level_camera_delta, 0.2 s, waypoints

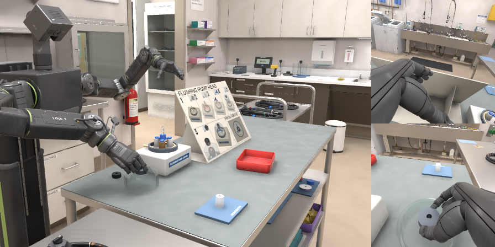R -138 385 984, 40 81 42, 72 0 -69, 19, tips 13 18 104, 13 62 105, 5 38 53, -9 36 47, -18 35 43. L -67 146 1468, 6 61 -79, -99 14 3, 81, tips 13 10 103, 18 -89 104, 3 -89 105, -11 -90 102, -24 -88 86. Base. Camera 1345, 0 24 97, 100 -1 0

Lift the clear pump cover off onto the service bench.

R500503500500500500498t500499500i500501500m500500500r500499500l500500500 L500500500 B500500500
